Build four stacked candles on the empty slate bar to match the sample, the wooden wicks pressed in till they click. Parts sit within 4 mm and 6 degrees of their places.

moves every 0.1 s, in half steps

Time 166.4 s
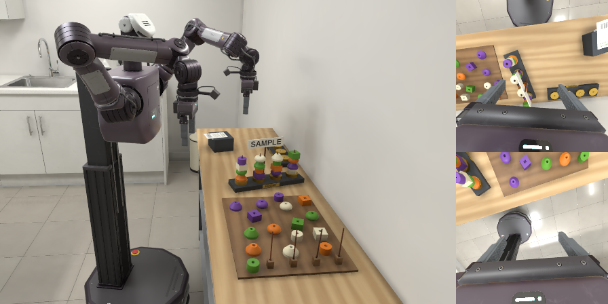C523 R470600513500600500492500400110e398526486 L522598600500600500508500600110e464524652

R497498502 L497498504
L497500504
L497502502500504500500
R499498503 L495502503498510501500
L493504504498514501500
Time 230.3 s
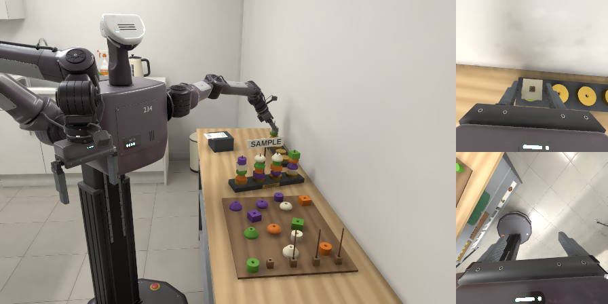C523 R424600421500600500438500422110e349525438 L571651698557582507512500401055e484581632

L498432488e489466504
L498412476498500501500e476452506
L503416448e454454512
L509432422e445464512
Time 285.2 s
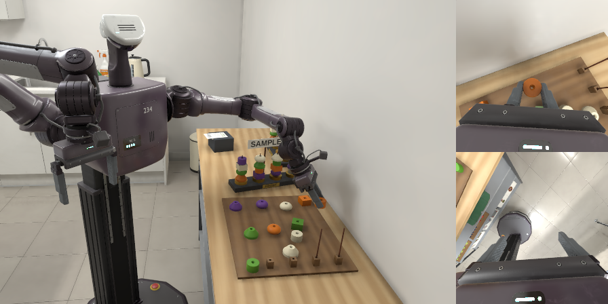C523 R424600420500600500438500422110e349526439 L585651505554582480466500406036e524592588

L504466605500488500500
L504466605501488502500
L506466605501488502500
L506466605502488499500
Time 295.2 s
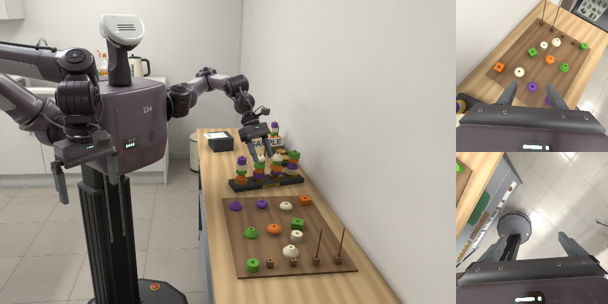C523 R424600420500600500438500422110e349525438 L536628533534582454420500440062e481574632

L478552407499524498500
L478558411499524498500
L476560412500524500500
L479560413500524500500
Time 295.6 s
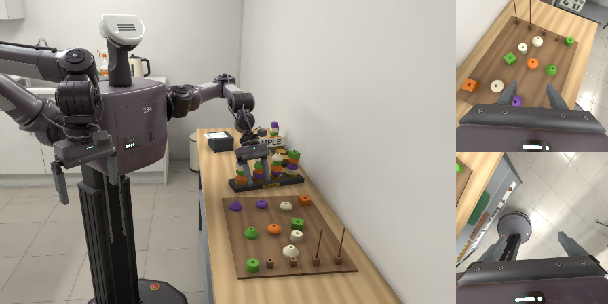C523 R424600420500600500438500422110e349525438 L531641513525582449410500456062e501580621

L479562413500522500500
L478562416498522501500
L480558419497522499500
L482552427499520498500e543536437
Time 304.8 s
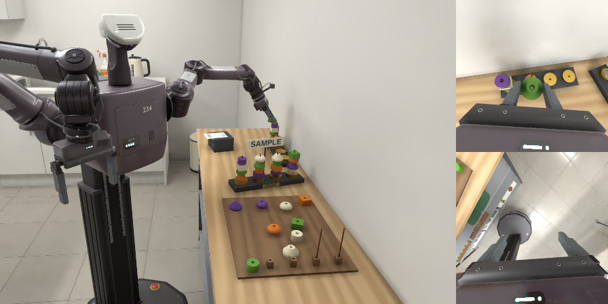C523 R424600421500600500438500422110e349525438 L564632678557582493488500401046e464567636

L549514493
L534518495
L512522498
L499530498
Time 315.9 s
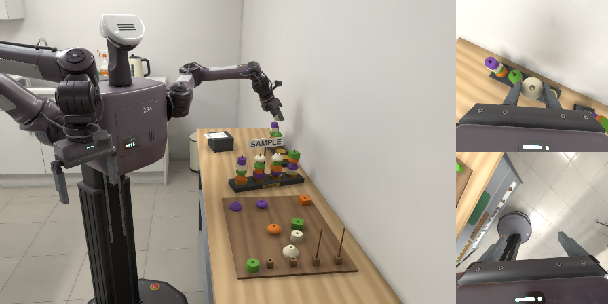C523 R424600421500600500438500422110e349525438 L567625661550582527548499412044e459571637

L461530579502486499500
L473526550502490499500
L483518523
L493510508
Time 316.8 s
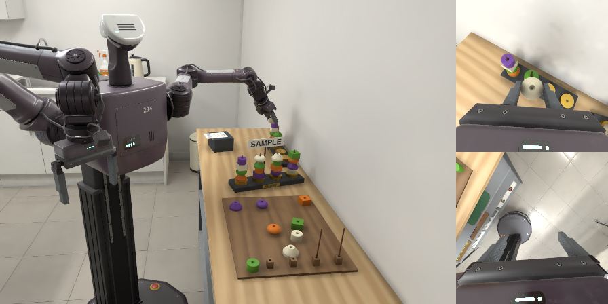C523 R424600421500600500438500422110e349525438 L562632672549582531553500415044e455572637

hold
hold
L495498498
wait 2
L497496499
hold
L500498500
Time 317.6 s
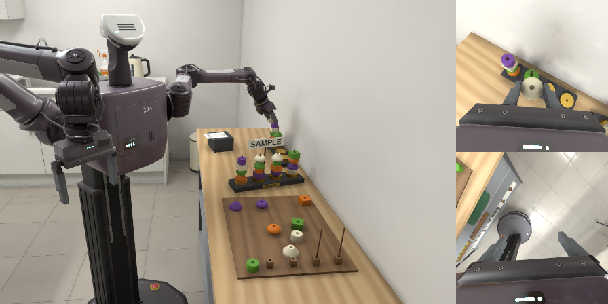C523 R424600421500600500438500422110e349525438 L562632671549582531553500415044e455572637

L508500507
L520502516
L533506523
L540510526
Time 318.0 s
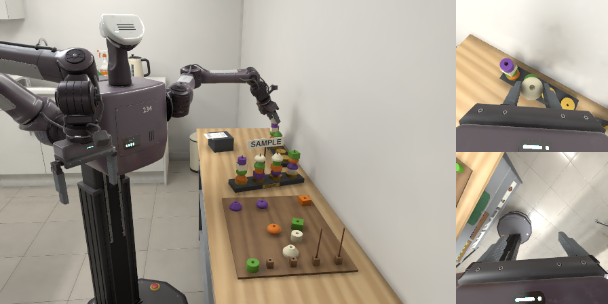C523 R424600421500600500438500422110e349525438 L567633674549582530553500415044e461572637

L532514521500498500500
L517518514
L504518507
L498520501
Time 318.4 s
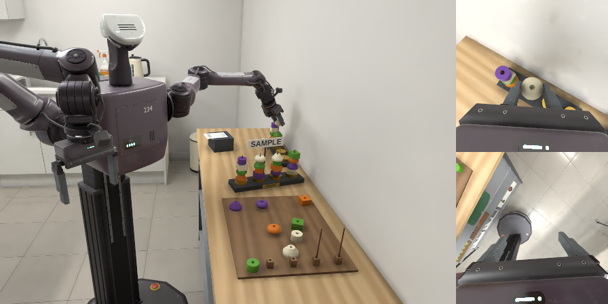C523 R424600421500600500438500422110e349525438 L572637678548582531554500416044e467573636

L496532497
L497542499e503516501
L497536499e505516502
L497520499e503510501
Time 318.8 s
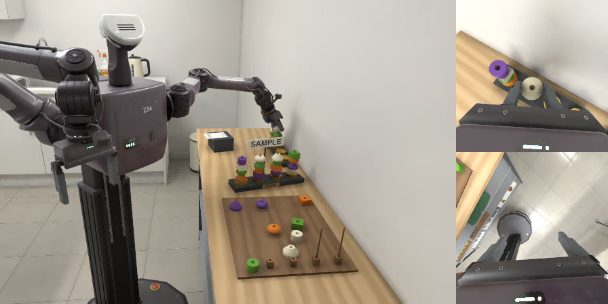C523 R424600421500600500438500422110e349525438 L572645678548582531554500416044e468576636

L497506499
hold
hold
hold
L497502499500500500516
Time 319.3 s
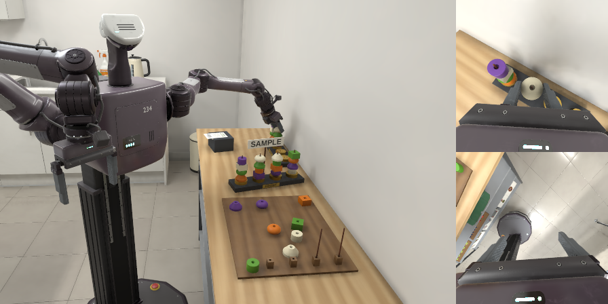C523 R424600421500600500438500422110e349525438 L572646678549582531554500416044e468576636

hold
hold
hold
hold
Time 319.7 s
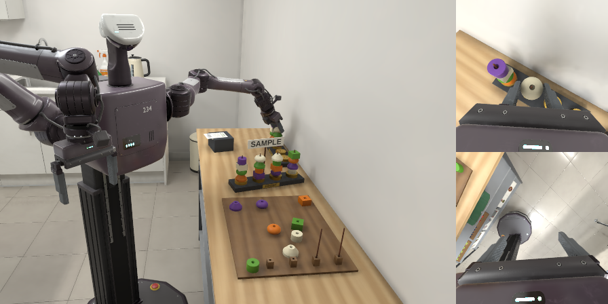C523 R424600421500600500438500422110e349525438 L572647678549582531554500416054e468576636

hold
L495492498
L484482493
L478472485500502500500
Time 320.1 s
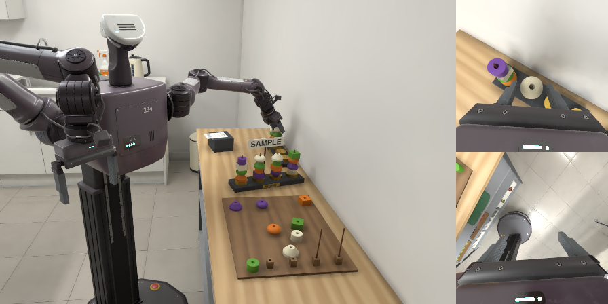C523 R424600421500600500438500422110e349525438 L571645677549582531554500416060e466576637

L477466471
L485464456500506500500
L500466429500512500500
L515468407498516501500e500498500
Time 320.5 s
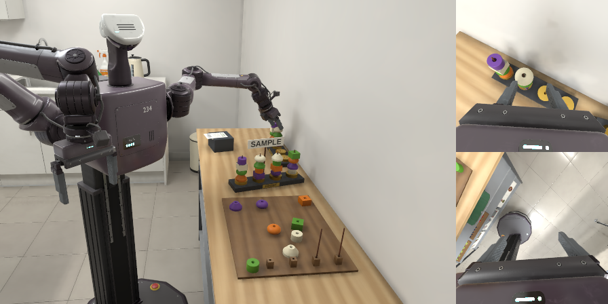C523 R424600421500600500438500422110e349525438 L569638667550582528549500413060e461573637

L526472399500516500500e513502499
L532476397500518500500e521498497
L532478397500520500500e530502497
L532480397500520500500
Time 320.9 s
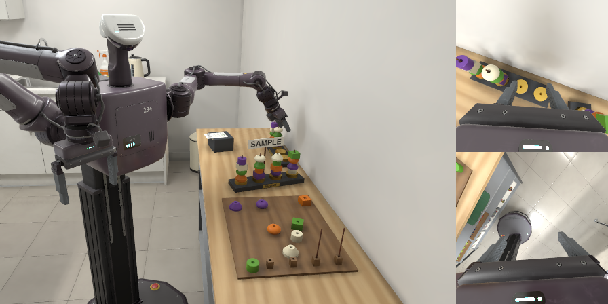C523 R424600420500600500438500422110e349525438 L575633644553582521537500407060e464574637

L532482397500520500500
L529486397498518501500
L524488395498520501500
L520492393500520500500e538508490
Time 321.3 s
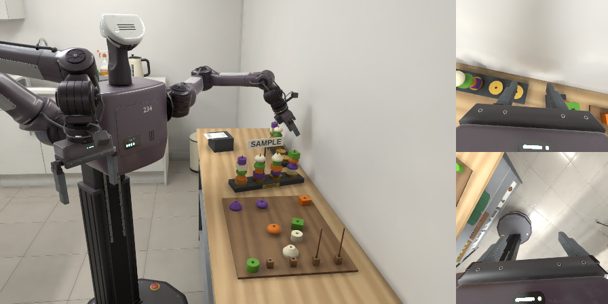C523 R424600421500600500438500422110e349525438 L582630621556582513523500403060e473574635

L515496391500520500500e542510488
L510498391500520500500e539508488
L504502392499520498500e541512487
L499508391499522498500
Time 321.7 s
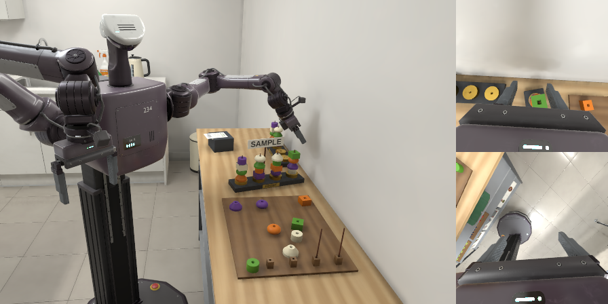C523 R424600421500600500438500422110e349525438 L585630597557582504508500400060e482576632

L496510390500522500500
L492512390500520500500
L488516392500520500500
L485518394500520500500
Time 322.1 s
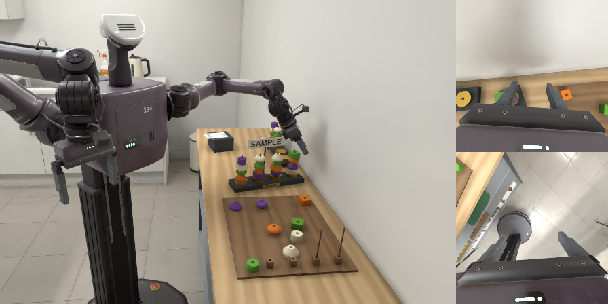C523 R424600420500600500438500422110e349525438 L584633573557582496492500400060e491577628

L484518392500520500500
L484518392500520500500
L482520393500520500500
L482518393497520499500
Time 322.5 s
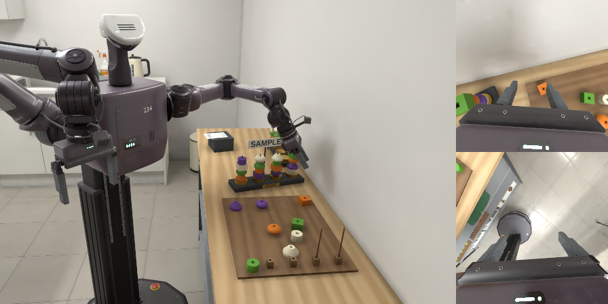C523 R424600421500600500438500422110e349525438 L581638550556582487477501403060e502580621

L482518393497522499500
L482518393500522500500
L483520395500520500500
L483520395500520500500
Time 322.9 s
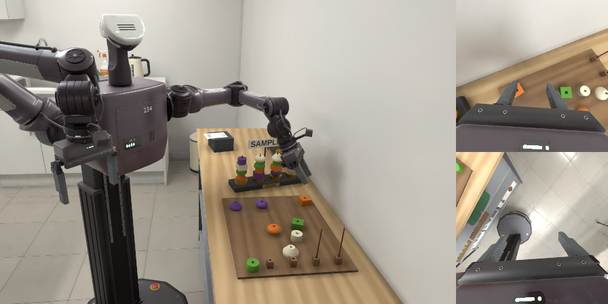C523 R424600420500600500438500422110e349525438 L577643526553582478461500408060e512585610

L482518393500520500500e546514435
L482518393499520498500
L483516395499520498500
L479520397500520500500
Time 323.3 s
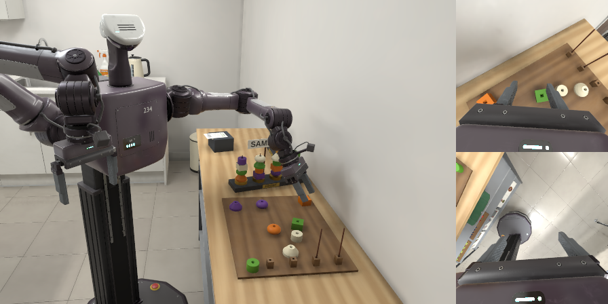C523 R424600420500600500438500422110e349526438 L574647502549582470448500415060e521588595

L480520394500520500500
L483520395500520500500
L483520395500520500500
L481518396497520499500
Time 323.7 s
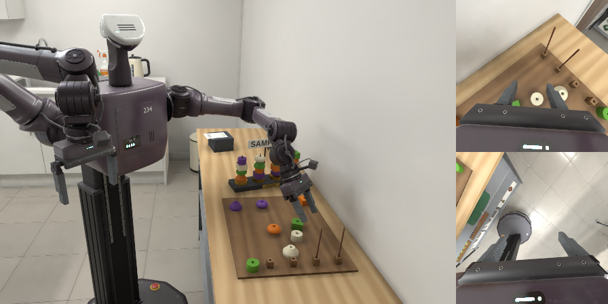C523 R424600420500600500438500422110e349526439 L570652479543582463435500424060e527593578

L482516402497520499500
L484514413499518498500
L488510438499512498500
L492504465500506500500
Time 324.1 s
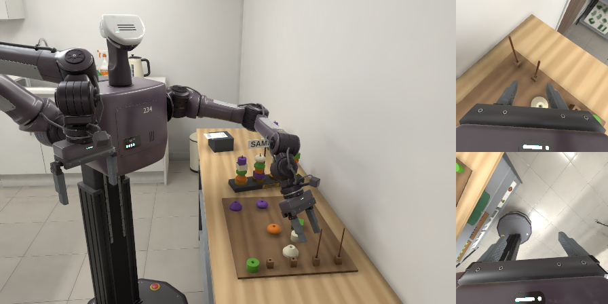C523 R424600420500600500438500422110e349526439 L567656460539582458426500433060e528595563

L497500486
L497498495
hold
L498500501500502500500
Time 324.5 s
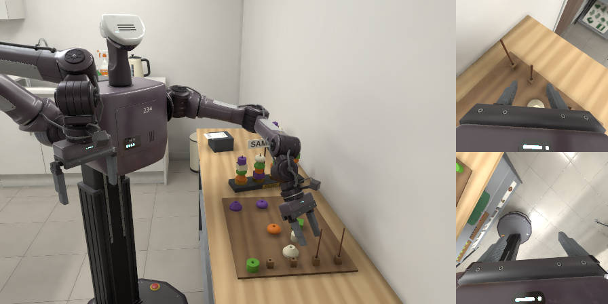C523 R424600420500600500438500422110e349526439 L566656457538582458425500433060e528595561

hold
L498498501
hold
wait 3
L500500504
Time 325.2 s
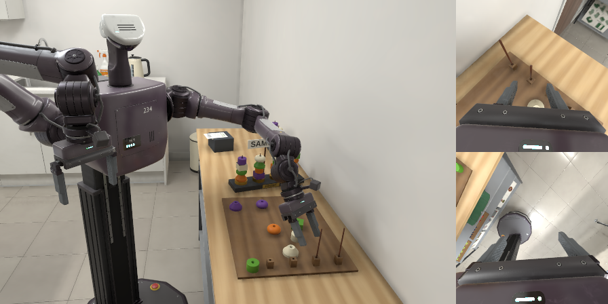C523 R424600420500600500438500422110e349526439 L566656457538582457425500434060e528595561

hold
hold
hold
L505504497500500500466
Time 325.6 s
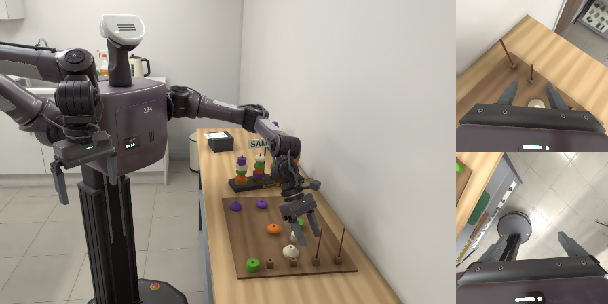C523 R424600420500600500438500422110e349526439 L566657457538582457425500434060e528595561

L513512490
L520520482
L522524478
L518518483
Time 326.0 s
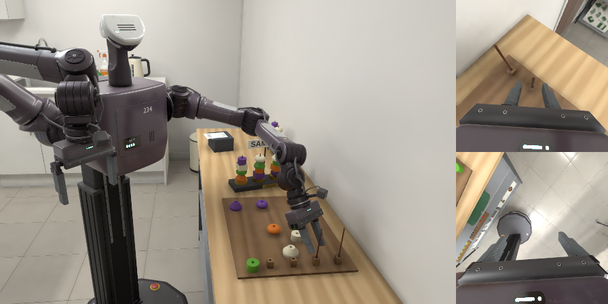C523 R424600420500600500438500422110e349526439 L571662453537582458425500434035e527597556

L510510492
L503502496
L502500499
L503500501
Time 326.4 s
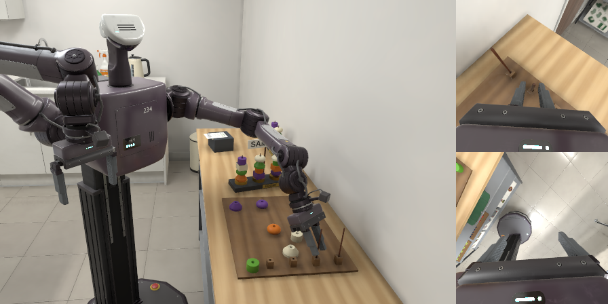C523 R424600420500600500438500422110e349526439 L572663452538582457425500434026e527597554

hold
hold
L498498501
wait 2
L498498501497500499474
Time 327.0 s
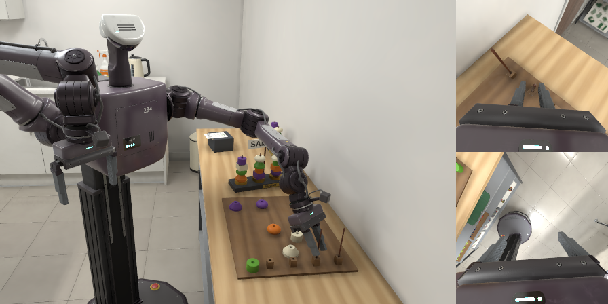C523 R424600420500600500438500422110e349526439 L573663452538582457425500434026e527597554

hold
L499498503500500500500
hold
hold
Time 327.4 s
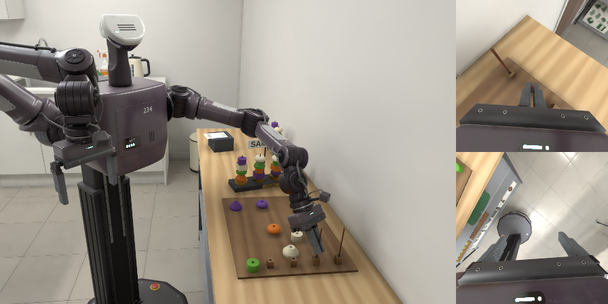C523 R424600420500600500438500422110e349526439 L572663451538582457425500434004e527597554

hold
L499490503
L499470503
L500452504
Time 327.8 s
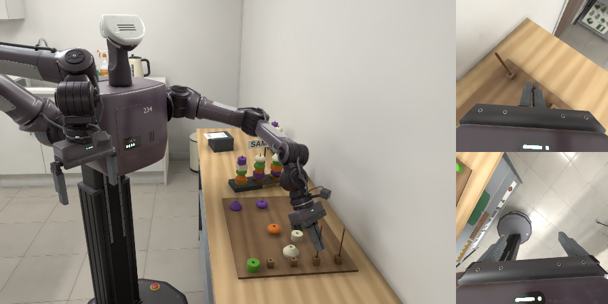C523 R424600420500600500438500422110e349526439 L572659452537582457425500434003e527596554

L499446507500498500500
L502446529500494500500
L507448558500488500500e506474540
L512454587500484500500
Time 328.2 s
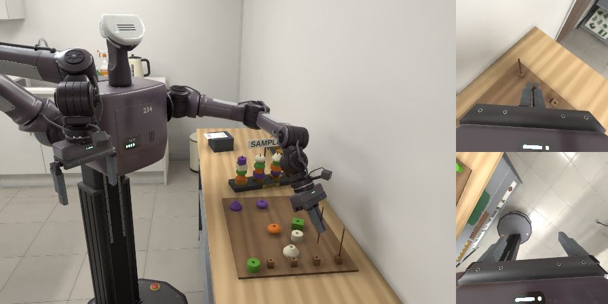C523 R424600420500600500438500422110e349526439 L574647460541582459429500429003e528591560

L513460601500480500500
L514466607500480500500
L516470608501480502500
L516472608503478501500
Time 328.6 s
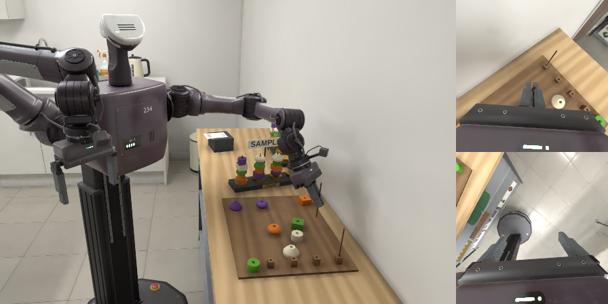C523 R424600420500600500438500422110e349526438 L578640484546582466441500419003e527588577

L514472607502478499500
L514474607500478500500
L515476609500478500500
L515476609501478502500
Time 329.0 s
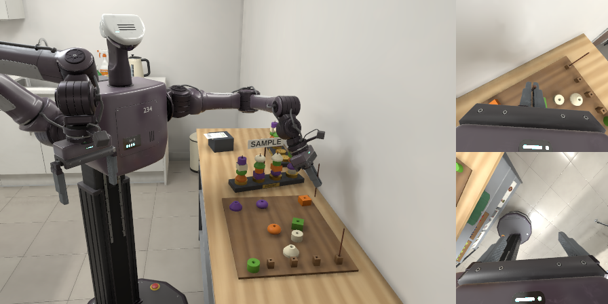C523 R424600420500600500438500422110e349526438 L581635507552582474455500410003e522586593

L513474610501478502500
L515474609500478500500
L514476607500478500500
L512474608500478500500
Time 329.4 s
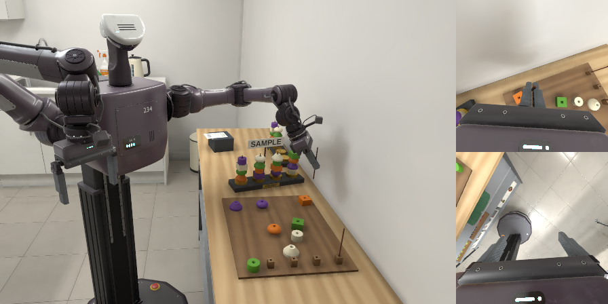C523 R424600420500600500438500422110e349526438 L585629531555582483471500404003e515583606

L512474608500478500500
L512474608500478500500
L510476609502478499500
L508478610502478499500
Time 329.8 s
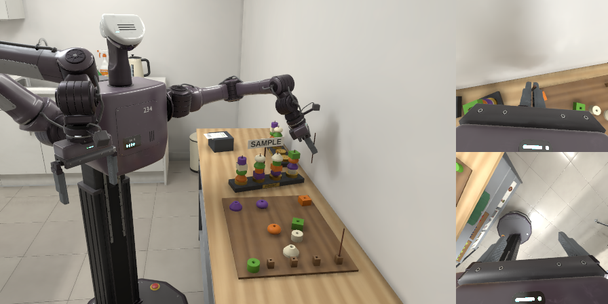C523 R424600421500600500438500422110e349525438 L588624555557582493487500401003e506581617

L504480610500478500500
L500484610500478500500
L493488611500478500500e458496532
L489490612500478500500e457502531
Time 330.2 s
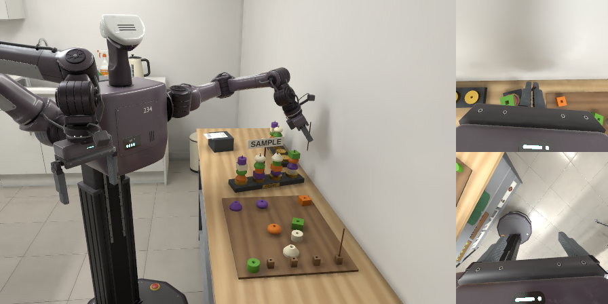C523 R424600421500600500438500422110e349526438 L588621580557582502504499400003e496579625

L485494609502476499500e451494527
L481500609502476499500e450476526
L474504609500478500500e443464525
L468504607500478500500e441464521
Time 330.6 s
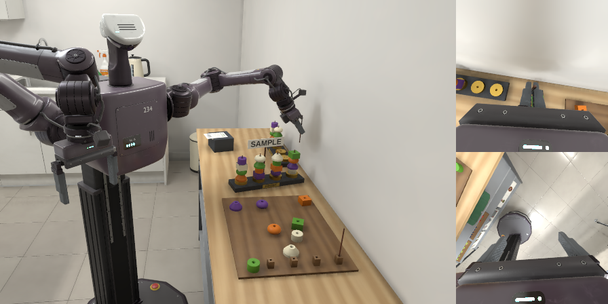C523 R424600421500600500438500422110e349525438 L584622605556582512522500402003e484575631

L464506605500478500500e439468518
L462512604502480499500e444482515
L461518602500480500500
L461526599500480500500
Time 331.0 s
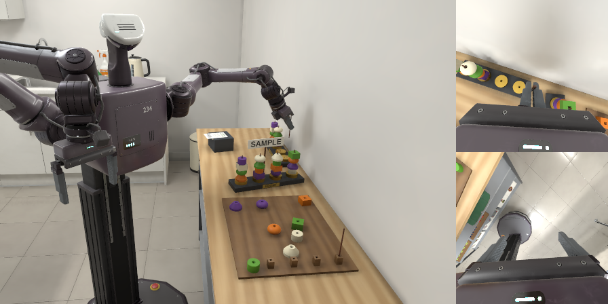C523 R424600421500600500438500422110e349525438 L576626628553582521537500407003e471570635

L461532598500480500500
L460542593500480500500
L464556587502482499500e466508505
L471568571502486499500e480514504
